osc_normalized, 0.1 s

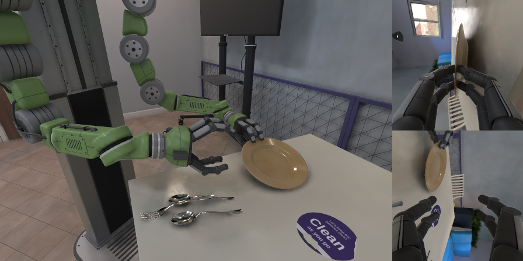R 519 36 168, 61 77 -18, 11 15 98, 79, tips 19 -48 146, 18 47 146, -18 47 146, -18 -48 147. L 505 293 65, 87 -45 -19, -17 8 -98, 0, tips 19 6 145, 18 -7 146, -18 -7 146, -18 6 146. Camera 742 -358 428, -56 71 -43, 80 60 -4

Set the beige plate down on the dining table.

[0.000, 0.000, 0.000, 0.000, 0.000, 0.000, -0.26, 0.000, 0.000, 0.000, 0.000, 0.000, 0.000, 0.000, 0.000, 0.000, 0.000, 0.000, 0.000, 0.000, 0.001, -0.040, 0.053, 0.094, -0.002, 1.00, 0.000, 0.000, 0.000, 0.000, 0.000, 0.000, 0.000, 0.000, 0.000, 0.000, 0.000, 0.000]
